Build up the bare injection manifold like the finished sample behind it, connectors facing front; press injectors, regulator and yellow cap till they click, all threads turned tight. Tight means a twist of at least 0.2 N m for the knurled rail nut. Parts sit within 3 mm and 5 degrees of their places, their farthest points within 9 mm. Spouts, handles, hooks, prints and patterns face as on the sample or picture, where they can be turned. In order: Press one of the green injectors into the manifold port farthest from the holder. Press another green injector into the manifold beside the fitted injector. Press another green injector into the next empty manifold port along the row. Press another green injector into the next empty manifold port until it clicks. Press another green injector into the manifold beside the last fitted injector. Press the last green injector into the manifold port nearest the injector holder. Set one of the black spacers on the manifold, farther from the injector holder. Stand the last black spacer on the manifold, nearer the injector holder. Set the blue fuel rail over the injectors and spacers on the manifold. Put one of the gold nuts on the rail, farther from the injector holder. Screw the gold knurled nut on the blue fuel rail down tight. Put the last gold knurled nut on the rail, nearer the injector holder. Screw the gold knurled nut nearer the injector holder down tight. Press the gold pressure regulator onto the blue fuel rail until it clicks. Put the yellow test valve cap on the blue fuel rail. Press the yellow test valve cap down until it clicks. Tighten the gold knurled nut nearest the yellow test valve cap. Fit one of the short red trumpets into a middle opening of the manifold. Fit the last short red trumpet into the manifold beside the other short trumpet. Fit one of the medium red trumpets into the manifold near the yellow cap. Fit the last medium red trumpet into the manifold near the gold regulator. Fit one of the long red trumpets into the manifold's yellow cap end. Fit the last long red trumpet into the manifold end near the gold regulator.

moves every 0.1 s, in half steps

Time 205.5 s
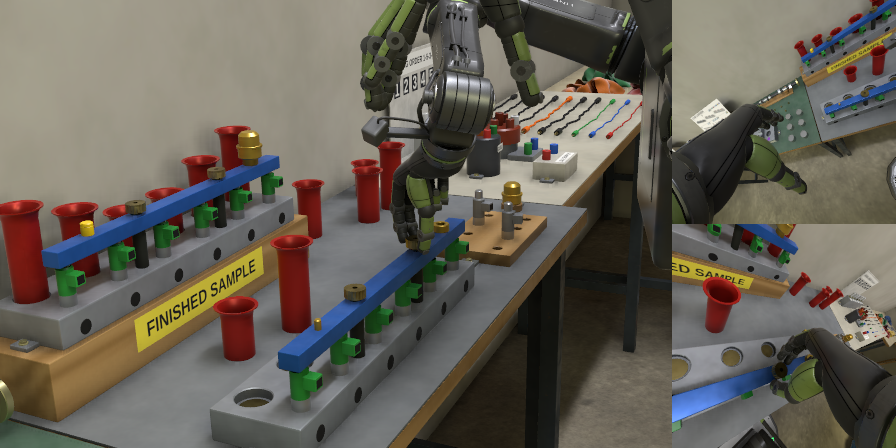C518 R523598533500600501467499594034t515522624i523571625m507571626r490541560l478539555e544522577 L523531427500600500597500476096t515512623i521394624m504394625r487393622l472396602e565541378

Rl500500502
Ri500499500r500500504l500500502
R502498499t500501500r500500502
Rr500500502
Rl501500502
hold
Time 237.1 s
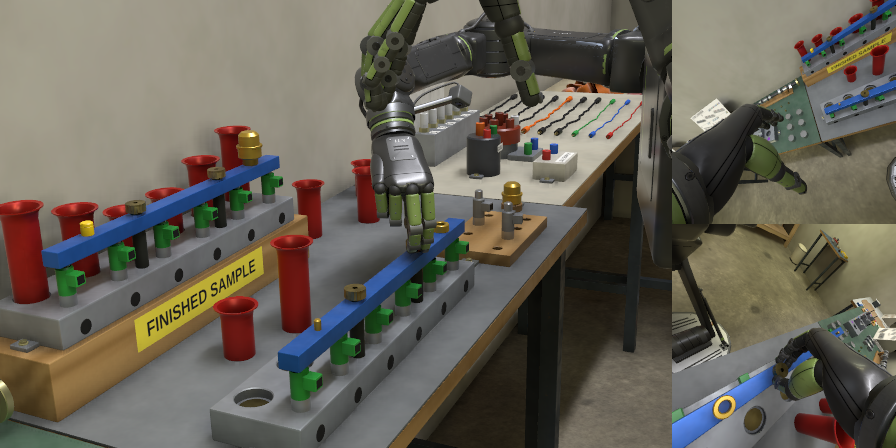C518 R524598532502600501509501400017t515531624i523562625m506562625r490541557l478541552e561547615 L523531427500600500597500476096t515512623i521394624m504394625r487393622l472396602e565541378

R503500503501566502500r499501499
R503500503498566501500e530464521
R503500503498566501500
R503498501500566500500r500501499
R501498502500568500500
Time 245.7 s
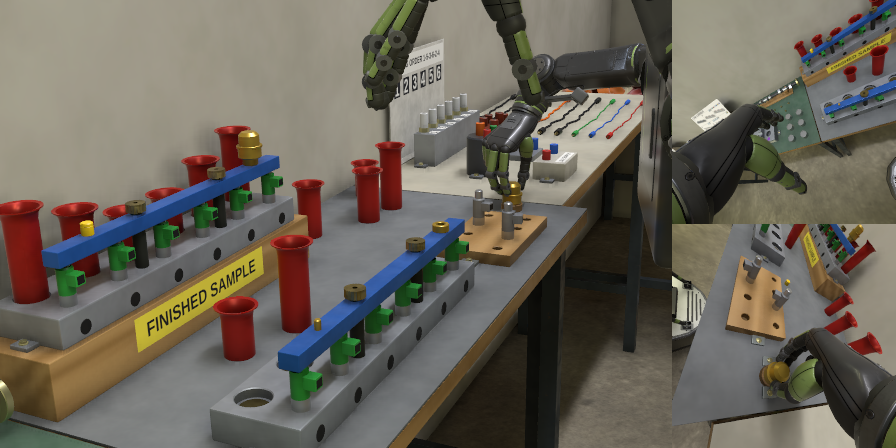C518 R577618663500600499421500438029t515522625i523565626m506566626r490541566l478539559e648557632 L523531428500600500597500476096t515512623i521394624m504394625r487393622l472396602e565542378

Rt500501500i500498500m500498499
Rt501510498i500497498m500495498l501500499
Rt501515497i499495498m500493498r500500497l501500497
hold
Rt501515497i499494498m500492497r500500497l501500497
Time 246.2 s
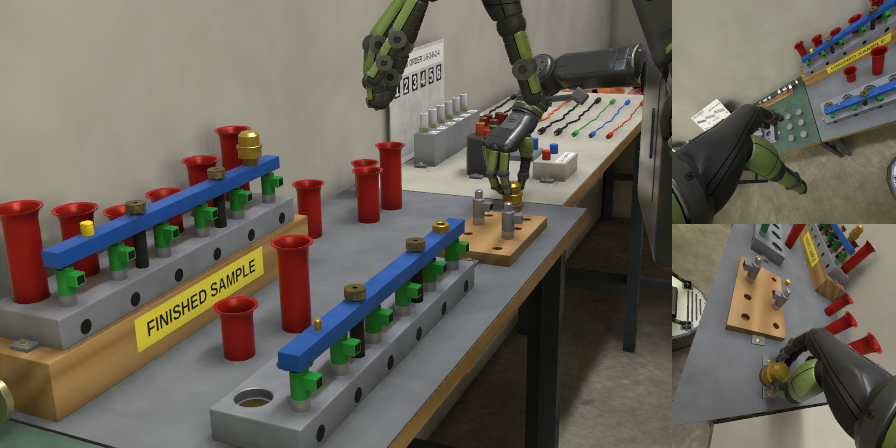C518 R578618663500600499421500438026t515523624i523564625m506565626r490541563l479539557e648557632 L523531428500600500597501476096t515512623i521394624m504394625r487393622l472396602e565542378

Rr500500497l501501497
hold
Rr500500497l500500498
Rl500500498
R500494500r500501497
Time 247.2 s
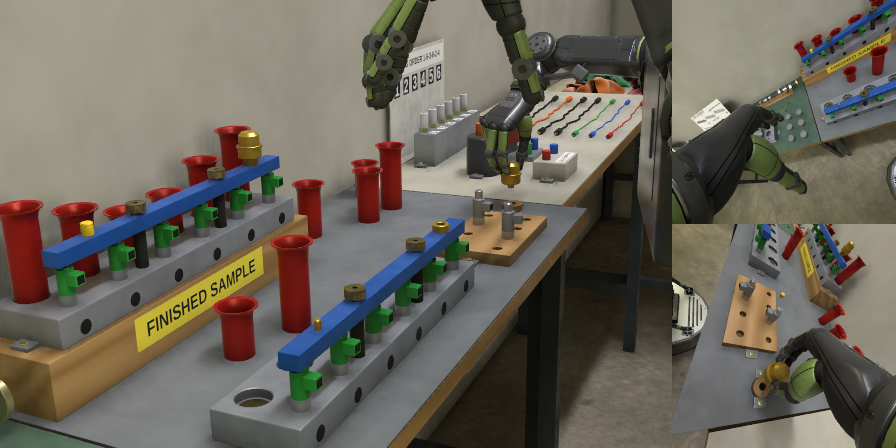C518 R575605657500600500422500437025t515523624i524563625m506564625r490542556l478541552e650557631 L523531428500600500597500476096t515512623i521394624m504394625r487393622l472396602e565542378

R460430404499494498500t501518496i499491498r500501499e512508493
R455444391500492500500t502520494i499490497m499490496e505510496
R453458385500490500500t502520495
R451468382498488501500
R451474380498486501500i498491497
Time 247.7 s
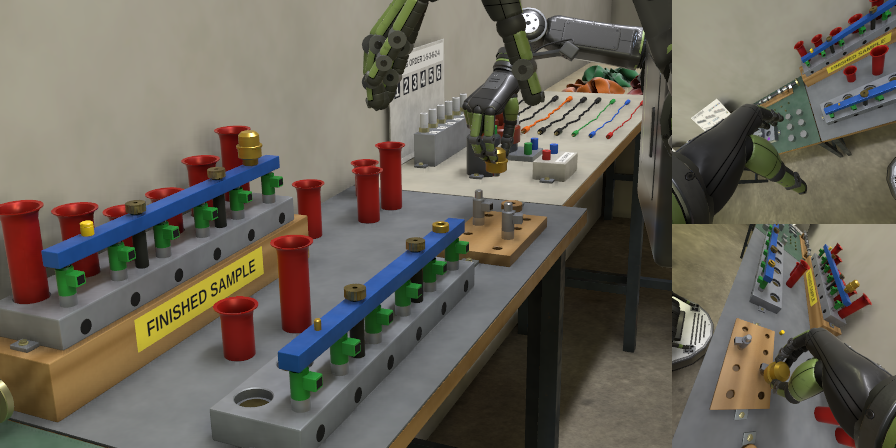C518 R564593627501600500428501430024t515524624i524563625m506563625r490543556l478541551e650557630 L523531427500600500597500476096t515512623i521394624m504394625r487393622l472396602e566541377

R451474380499486503500
R448474379499484503500
R450476378498484501500
R451476380498486501500
R449476380496486501500
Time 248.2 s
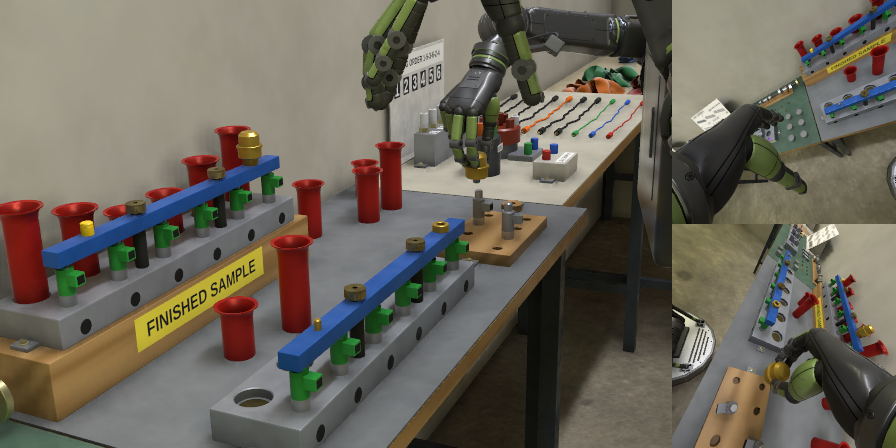C518 R552588599500600501437500422024t515524624i524563625m506563625r490543556l478541551e637551636 L523531427500600500597500476096t515512623i521394624m504394625r487393622l472396602e566541378

R449476380497486503500
R451476380499488503500
R451476380498490501500e384452500
R451478382498492501500e382446490
R455488391499494503500e389450479
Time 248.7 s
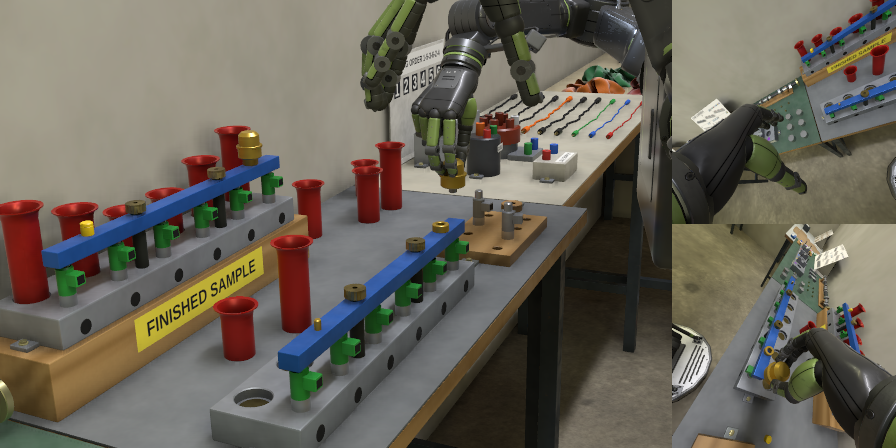C518 R538582564499600500447499415024t516524624i524563625m506563625r490543556l478541551e608539637 L523531427500600500597500476096t515512623i521394624m504394625r487393622l472396602e565542378

R461498406499496503500
R473512437
R484520465
R496518489
R500510500
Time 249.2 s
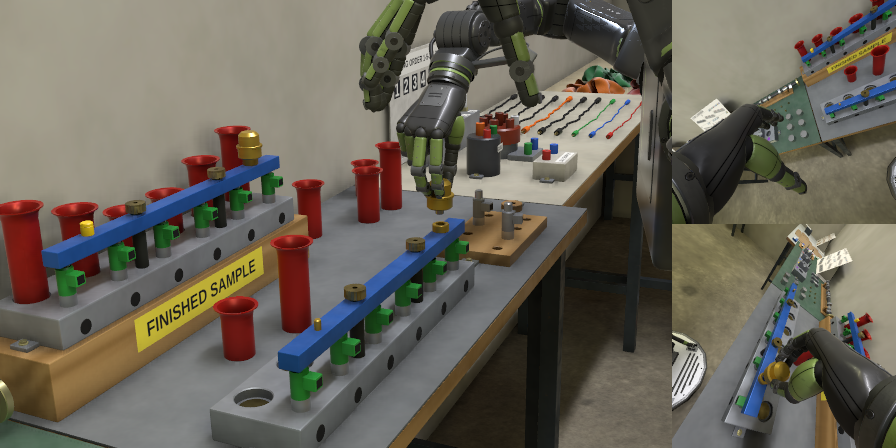C518 R533586551499600499448499415024t516524624i524563625m506563625r490543556l478541551e591534633 L522531427500600500597500476096t515512623i521394624m504394625r487393622l472396602e565542378

hold
hold
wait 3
R503498503
Rt500520494
R503498503
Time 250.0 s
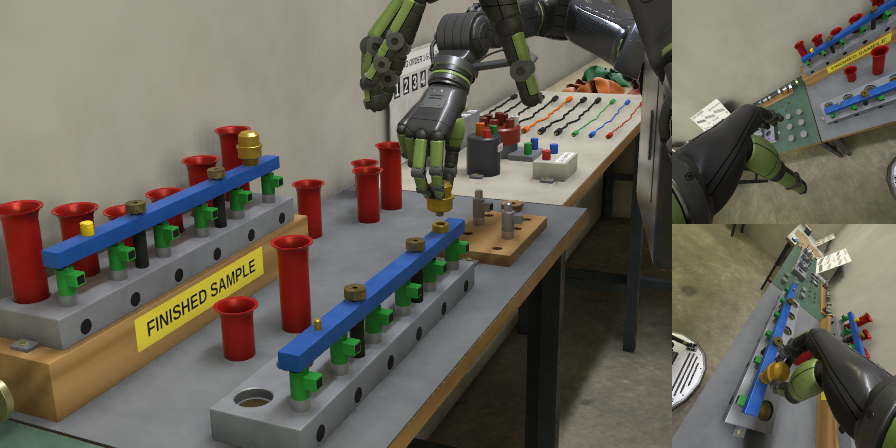C518 R533586551499600499448498415024t515524624i524563625m506563625r490543556l478541551e592535633 L523531427500600500597500476096t515512623i521394624m504394625r487393622l472396602e565542378

hold
hold
R503502501499500498500
R502508499501500497500
R500518500
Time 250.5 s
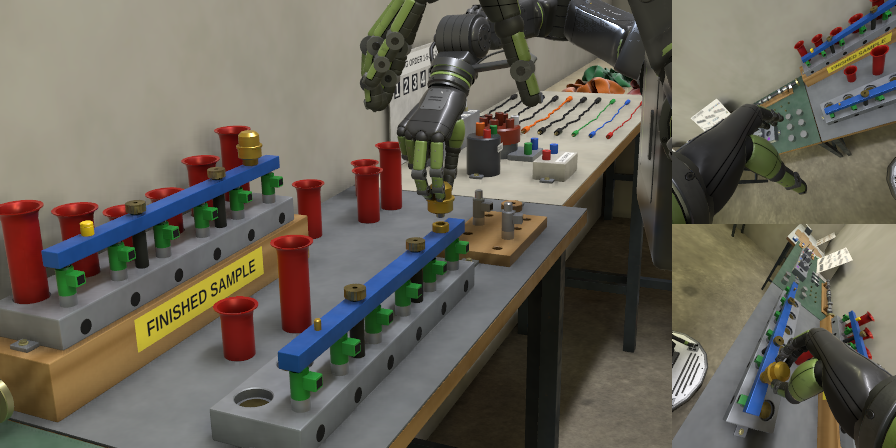C518 R534587551500600499448499415024t515524624i524563625m506563625r490543556l478541551e591535633 L523531427500600500597500476096t515512623i521394624m504394625r487393622l472396602e565542378

R501522502
R503516501
R503508501
hold
hold
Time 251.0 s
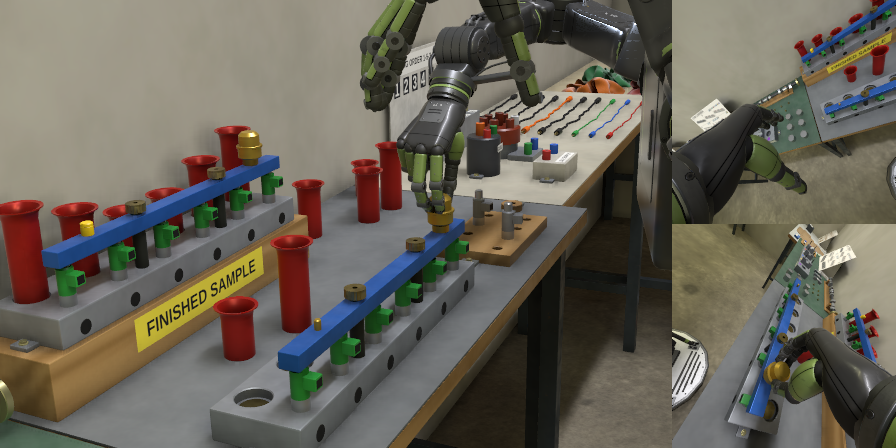C518 R533591551500600500448500415024t515524624i524563625m506563625r490543556l478541551e591536633 L523531427500600500597500476096t515512623i521394624m504394625r487393622l472396602e565542378

hold
R503500501498500501500
R503502501499500503500
R503508503
R503516501
R503524503
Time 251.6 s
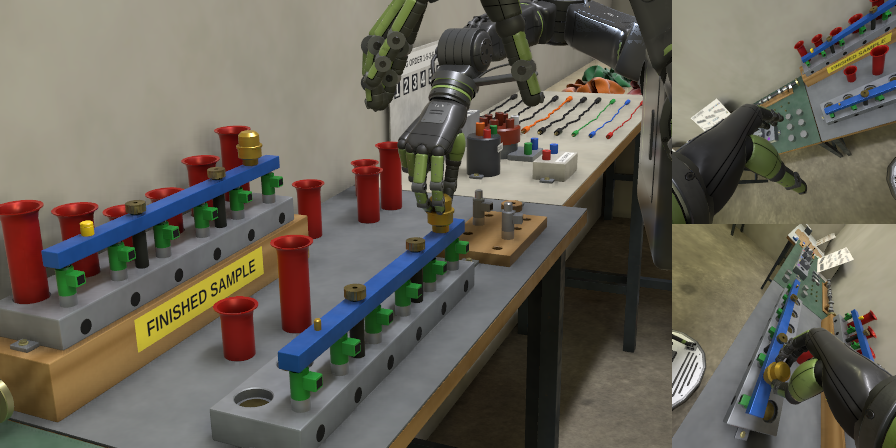C518 R533592551498600499448498415024t515524624i524563625m506563624r490543556l478541551e591537633 L523531427500600500597500476096t515512623i521394624m504394625r487393622l472396602e565542378

R503530503
R501534504t502520495
R502536506
R502538506
hold
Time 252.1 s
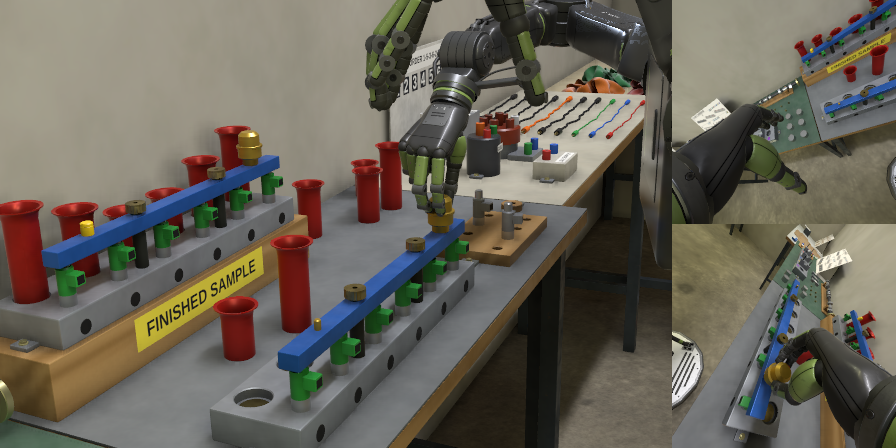C518 R533592551496600499448497415024t514522624i524561624m505562623r490543556l478541551e591538633 L524531427499600500597501476096t515512623i521394624m504394625r487393622l472396602e565542378

hold
R502526506e498502501
R502516506e501498502
R502508506e503498503
R502502506t501516497i499494499m500494499
Rt500505499i500498499m500498499
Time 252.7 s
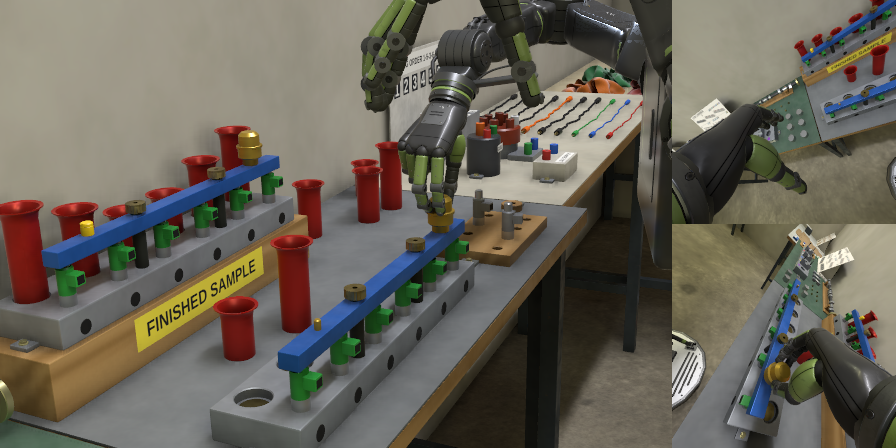C518 R533592551498600499448498415024t515523624i524562625m506562624r490543556l478541551e591537633 L523531427500600500597500476096t515512623i521394624m504394625r487393622l472396602e565542378

R501500504t500498500i500500499m500500499
Rt500496500i500502500m500503500
Rt500494500i500504500m500504500
Rt500492500i500513500m500512501r500500503l500500503
Rt500498500i499513500m501514501r500499504l500499503
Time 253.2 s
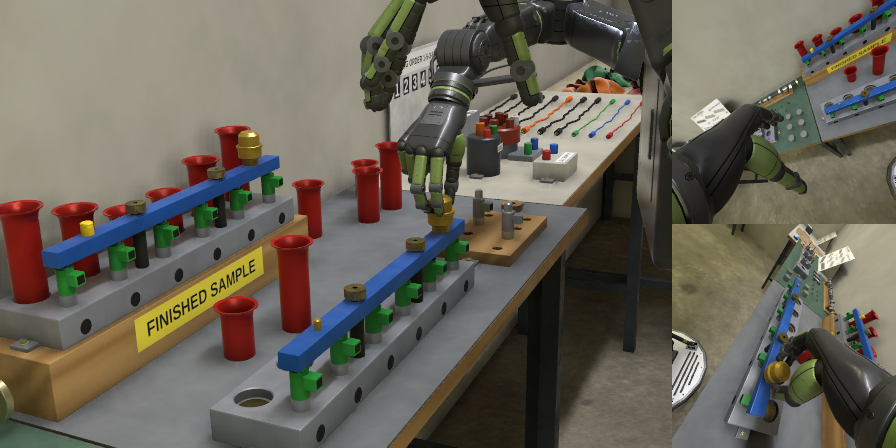C518 R533592551499600499448499415034t515518624i524566625m506566623r490543556l478541551e591536633 L523531427500600500597500476096t515512623i521394624m504394625r487393622l472396602e565542378

Ri499508500m501509501r500498507l501498506
Ri500501501m500502501r500499504l500499504
R503498501m500499501r500501503
R503494501r500500502l500500502
R503486501r500500502
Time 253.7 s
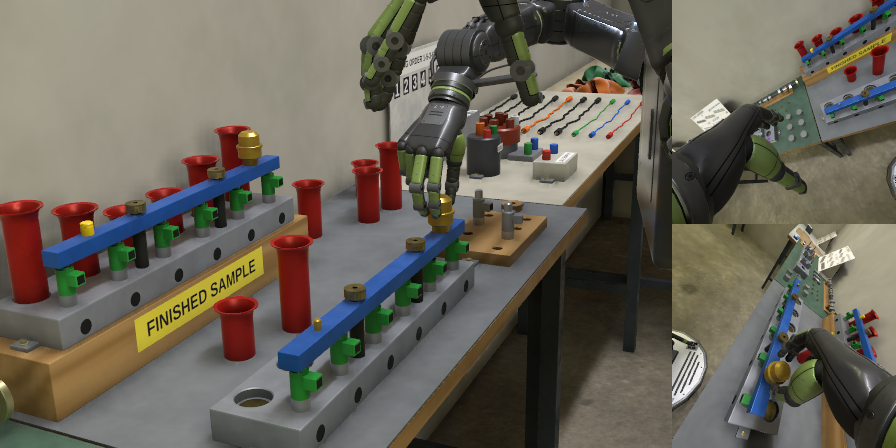C518 R534592552499600499448499415045t515517624i524576626m506577625r490542563l478540557e591536633 L523531427500600500597500476096t515512623i521394624m504394625r487393622l472396602e565542378

R503468501
R501450504r500499501l501500501
R500440515r500499501
R497444536t500505501i500493500m500495500r500499501
R494472562
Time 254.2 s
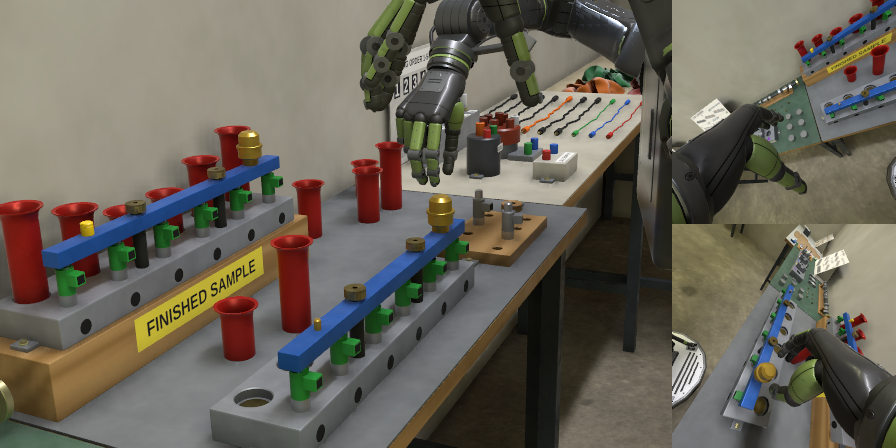C518 R533580555499600499447499415042t515518624i524574626m506575625r490540565l479540559e595534634 L523531427500600500597500476096t515512623i521394624m504394625r487393622l472396602e565542378

R493506586t500505500i500494500m500495500e549520515
R491536602499500498500t500505500m500495500
R490552607t500504499i499497499m500498499
R490564607501500497500t501510498i499495498m500496498r500500498l500500499
R490570605t500502500i500500499m500499500r500500501l500499500
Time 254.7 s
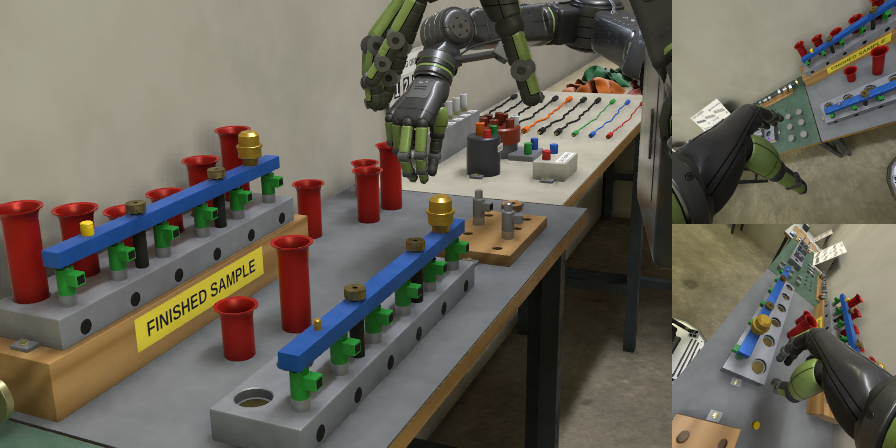C518 R530589581500600499448499415025t515527624i523566625m506568624r490540565l479540559e607542638 L523531427500600500597500476096t515512623i521394624m504394625r487393622l472396602e565542378

R489578599502500499500i500502501r500500501
R491584587l500500501
R495586564502500499500
R498580544t500499500e495512498
R498562522e491506499
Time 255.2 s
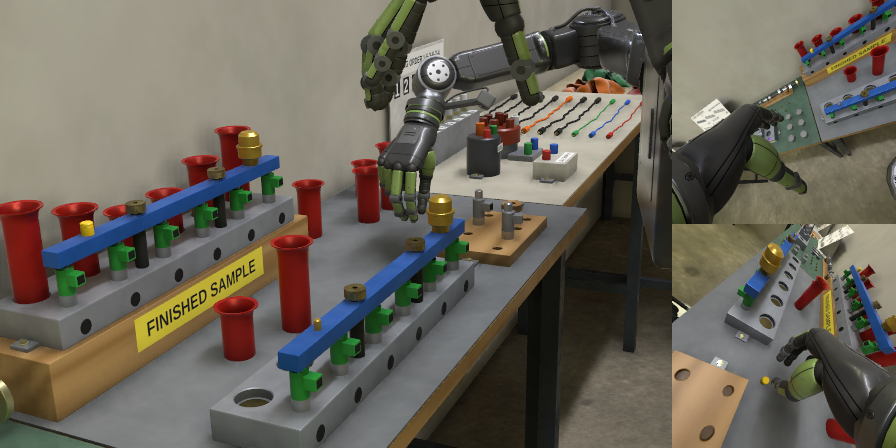C518 R528611601501600499448499415027t515526624i523568626m506568625r490540566l478539560e609548638 L523531428500600500597500476096t515512623i521394624m504394625r487393622l472396602e565542378

R499540509
R501522502
R502510499
hold
hold
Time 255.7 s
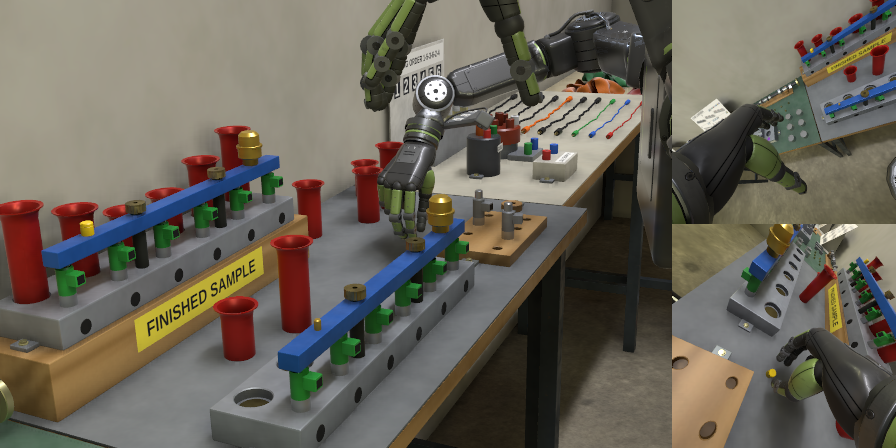C518 R528618602501600499448500415027t515526624i523568626m506568625r490540566l478539560e608549638 L523531427500600500597500476096t515512623i521394624m504394625r487393622l472396602e565542378

hold
hold
R500504500
R500512500
R499528498
R499542498502500499500t500505500i500494500m500495500
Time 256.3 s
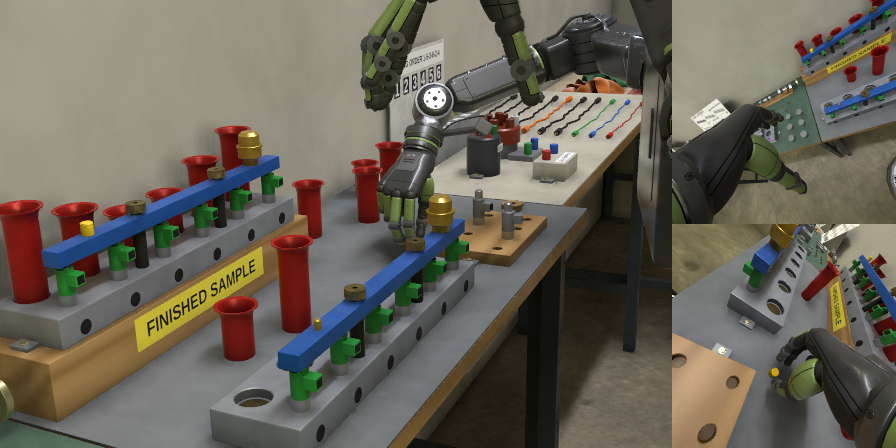C518 R527622602501600499448500415027t515526624i523568626m506568625r490540566l478539560e607550638 L523531427500600500597500476096t515512623i521394624m504394625r487393622l472396602e565541378

R502536499
R503518501t500505500i500493499m500495500
R500506500t500504500i500493499m500495500
Rt500504500m500495500
Rt500504500i500496500m500495500
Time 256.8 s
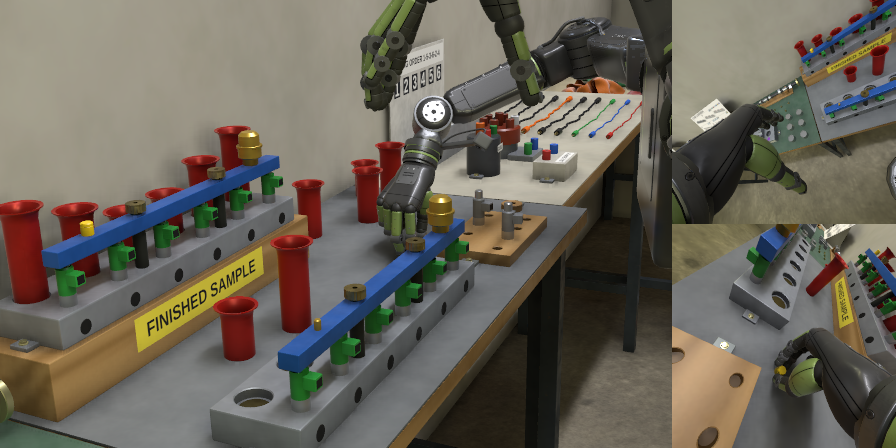C518 R527626602501600500448500415010t515533625i524557625m506559625r490540566l478539560e606552638 L523531427500600500597500476096t515512623i521394624m504394625r487393622l472396602e565541378

Rt499500500i500496500m500495500
Rt500502499i500501500m500499499
Rt501508498i500499499m500498498r500500499l501500499
Rt501514496i499496498m500496498r500500497l501500497
Rt501510497
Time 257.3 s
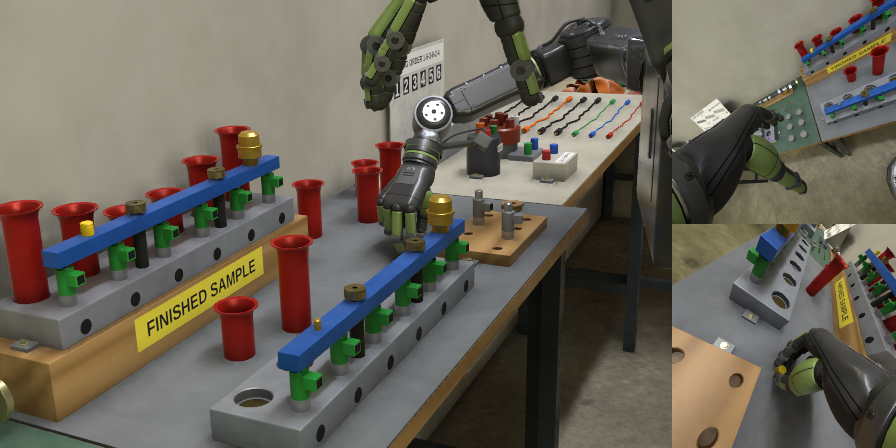C518 R527626602501600500448500415007t516535624i524557625m507559625r490540564l479539558e606552638 L523531427500600500597500476096t515512623i521394624m504394625r487393622l472396602e565542378

Rr500500497l501500497
R502494499m499494497r500500497
R500486500t500509497r500500497l500500498
R493466492i499495498r500500497l500500498
R483450479t500510497r500500497l500500498
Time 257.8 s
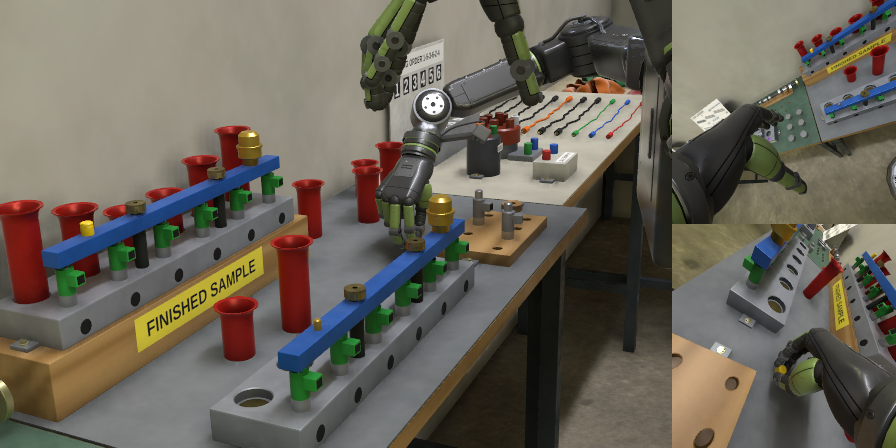C518 R526622601501600500448500415007t516535624i524556625m506558625r490540560l479539554e606551638 L523531428500600500597500476096t515512623i521394624m504394625r487393622l472396602e565542378

R467442449r500501497l500501498e468478495 Le500502500
R453442420t500511497l500501498e442472489
R445448399e426474482
R445458388r499501499l500501499e417474475
R450468384m500494498l500501499e417474468
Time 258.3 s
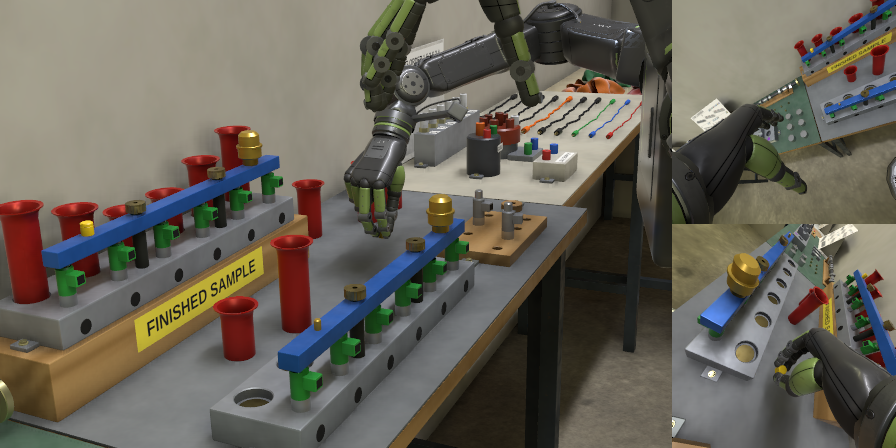C518 R513609577502600500448501415006t515535624i524556625m506558625r490541557l478541552e590545634 L523531427500600500597500476096t515512623i521394624m504394625r487393622l472396602e566541377

R455468385t501512496i499495498r500501499e413474459
R458470383e414472452
R459468381r500502499e415466443
R463472379501502502500t500512496i499494498m500493497
R468472379
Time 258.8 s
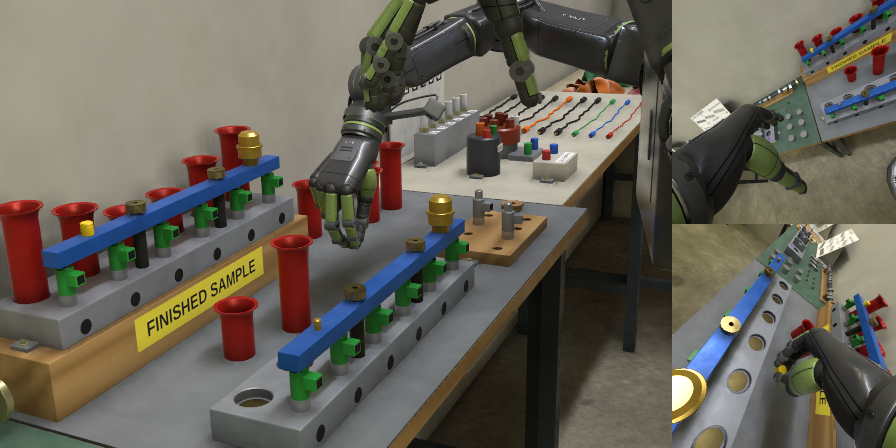C518 R502602545502600501447502415006t515536624i524556625m506558625r490543556l478541551e567536620 L522531427500600500597500476096t515512623i521394624m504394625r487393622l472396602e565542378

R469470377
R471470378e431470413
R476470378e437470406
R480470377e444476402
R481472376e451482397
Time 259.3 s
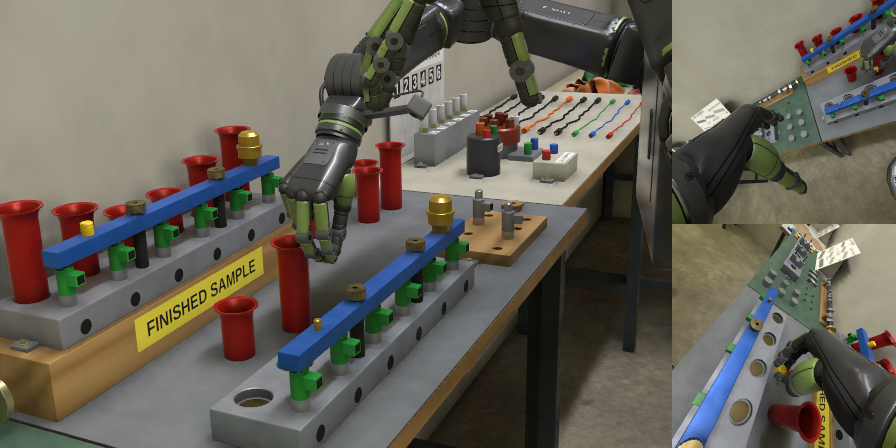C518 R495595511502600502447502415006t515536624i524555625m506558625r490543556l478541551e549529596 L522531427500600500597500476096t515512623i521394624m504394625r487393622l472396602e565541378

R486472377e458486394
R488472378501500502500e465488389
R493476378
R498486385e476522400
R502500402e479548418
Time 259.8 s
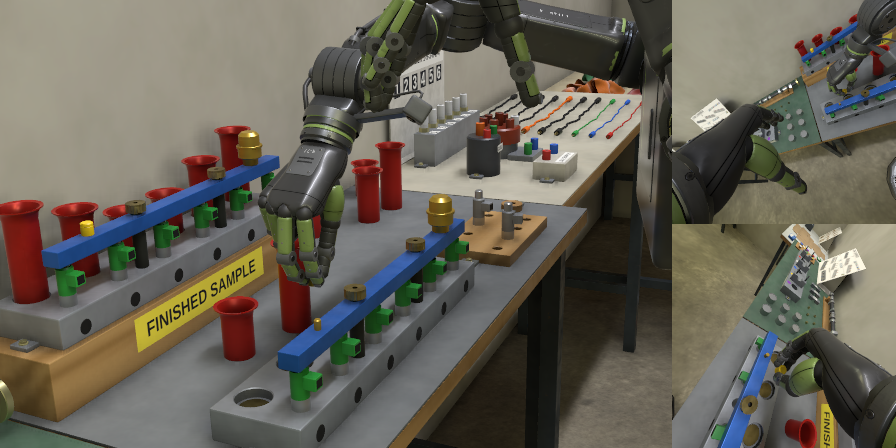C518 R492590479501600502447503415006t515536624i524555625m506558625r490543556l478541551e540529568 L523531427500600500597500476096t515512623i521394624m504394625r487393622l472396602e565541378

R505512436e484550444
R504520466e492538469
R504516488e494530485
R504508499e496522495
hold
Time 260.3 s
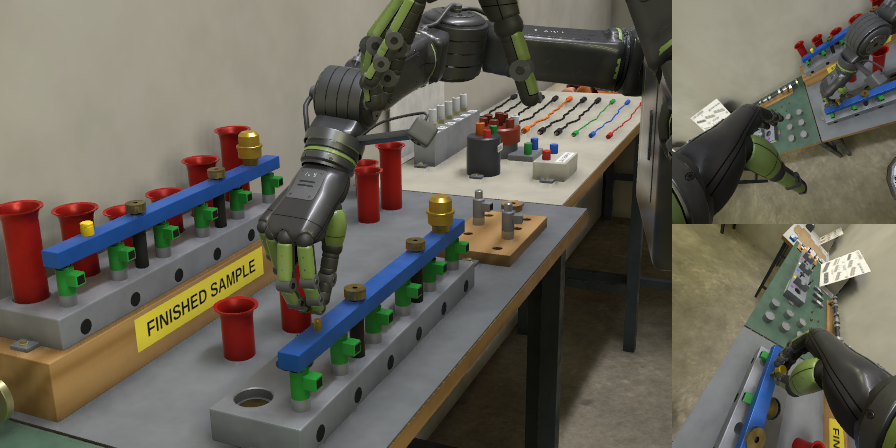C518 R493594472501600502447502415006t515536624i524555625m506558625r490543556l478541551e538538560 L523531427500600500597500476096t515512623i521394624m504394625r487393622l472396602e565541378

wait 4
R503496503
hold
hold
hold
R506504504501498502500t501512496m500492496
R506510504500498506500e498516505
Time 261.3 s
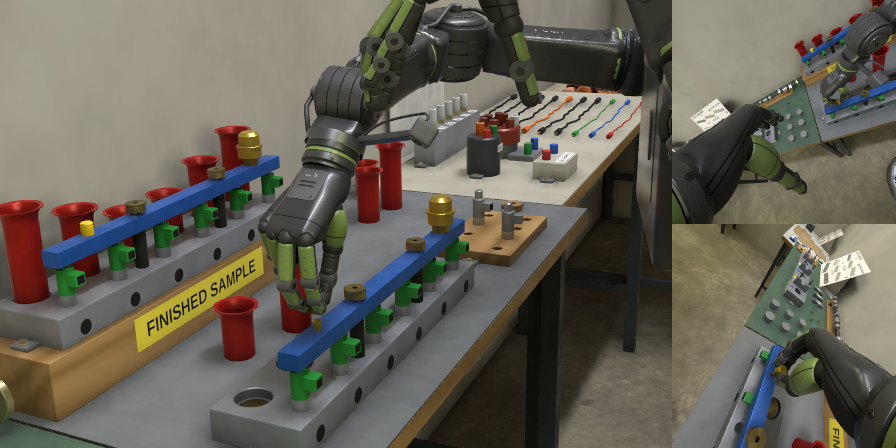C518 R493594472500600502447502415006t515536624i524555625m506558625r490543556l478541551e538538561 L522531427500600500597500476096t515512623i521394624m504394625r487393622l472396602e565541378

R506520504e496532506
R503524503500500504500e497536503
R503518503e498530501
R505510502e499522498
Re499512496 Le502500499
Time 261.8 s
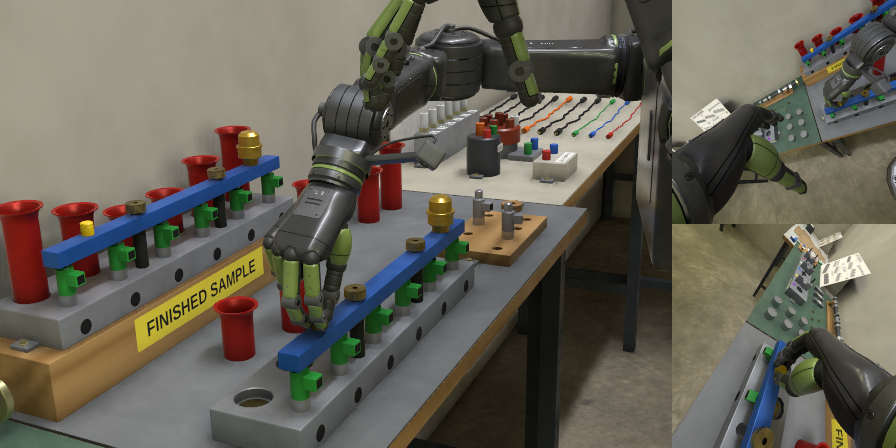C518 R493599472497600502448500415006t515536624i524555625m507558625r490543556l478541551e537545563 L522531427500600500597500476096t515512623i521394624m504394625r487393622l472396602e564542378

hold
R503500501
hold
Rt501509497i499496499m499494497
Rt500503499i499499499m500498499
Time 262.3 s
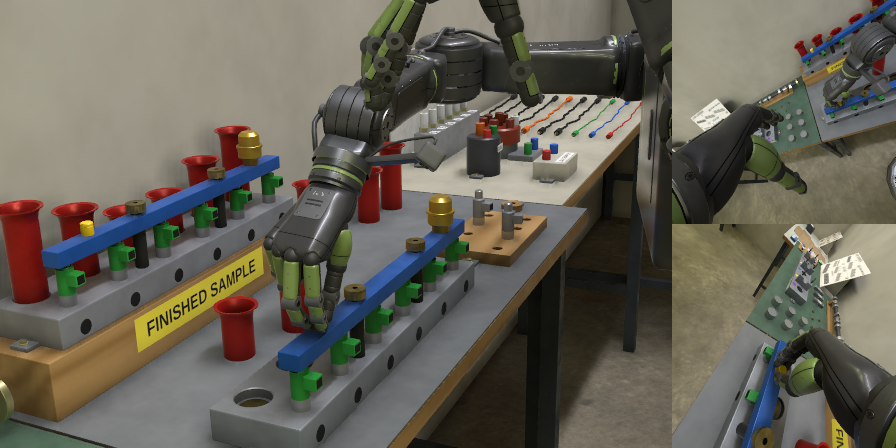C518 R493599472497600502448500415006t515536624i524555625m506558625r490543556l478541551e537546563 L523531427500600500597500476096t515512623i521394624m504394625r487393622l472396602e565541378

Rt500499500i500501500m500501500
Rt500497500i500503500m500503500
Rt500496500i500504500m500505500
hold
Ri500503500r500499501l500500501
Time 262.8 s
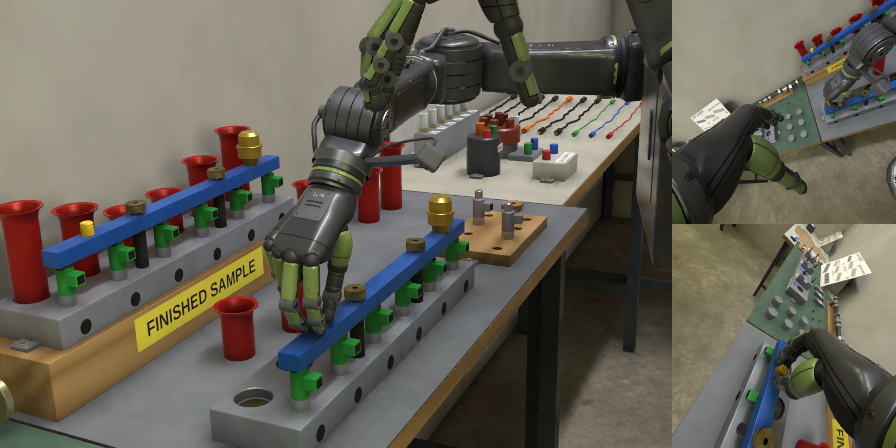C518 R493599472497600502448500415015t515531624i524560624m506563625r490543556l478541551e537546563 L522531427500600500597500476096t515512623i521394624m504394625r487393622l472396602e565541378

hold
Rr500500501
Ri500501500r500499502l501499502
R503496501i500502500r500500503l501498503
R503490501r500500504
R503482501r500500504l501498503
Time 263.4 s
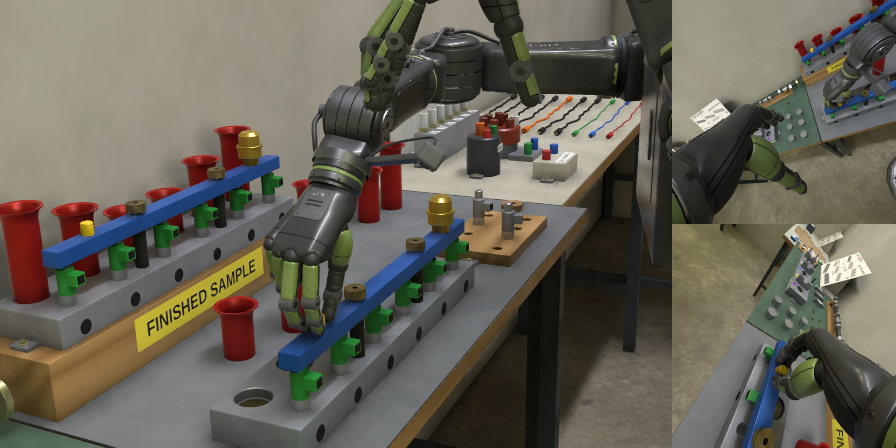C518 R493599472497600502448500415017t515531624i524563625m506563625r490542559l479540554e537546562 L522531427500600500597500476096t515512623i521394624m504394625r487393622l472396602e565541378

R503478501t500499500i500501500
R503480501t500504500i500498501m500496500r500498505l500500504
R501486502499500496500
R500490500495500493500i500496500m500496500
R500496500495500493500t500503500i500495500m500496500
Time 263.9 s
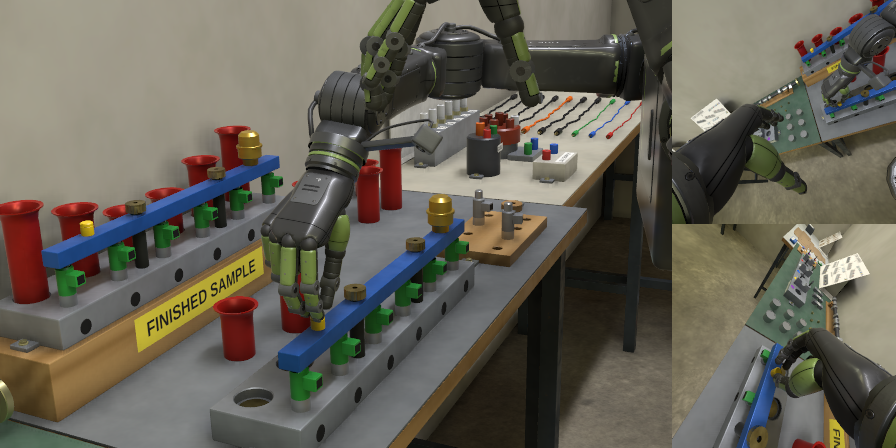C518 R493595472499600501448500415011t515534624i524561625m506560625r490540566l479539559e537545562 L523531427500600500597500476096t515512623i521394624m504394625r487393622l472396602e565541378

Rt500503500i500495500m500496500
R503498501t500503500i500495500m500495500
Rt500503500i500494500m500495500
R503500501t500503500i500495500m500495500
R501504502t500504500i499496500
